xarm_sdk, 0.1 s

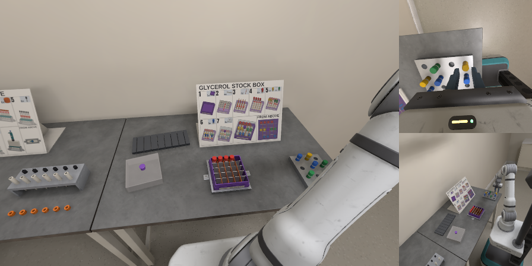R 296 -441 885, 0 1 -100, -100 2 0, 29. Base. Camera 6 140 1439, 73 -9 -68, -12 -99 0
arm.set_servo_cartesian([295.7, -441.0, 884.5, 179.7, 0.5, -90.9])
arm.set_gripper_position(222)
base.move(0.0, 0.0, 0.0)

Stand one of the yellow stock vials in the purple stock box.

arm.set_servo_cartesian([295.8, -440.6, 875.8, 179.7, 0.5, -90.9])
